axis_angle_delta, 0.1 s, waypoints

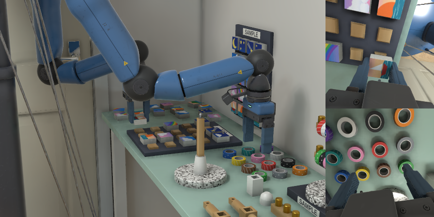R 549 -362 77, 0 0 -100, 0 -100 0, 94. L 327 42 62, 0 0 -100, -100 4 0, 41. Base. Camera -149 -1628 568, 31 91 -26, 95 -32 -1

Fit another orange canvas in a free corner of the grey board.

right position: 0.0 0.1 0.0
left position: 0.0 0.1 -0.5; rotation: -0.19 0.07 0.98 0.6; gripper: 3.1
base: 0.0 0.0 0.0
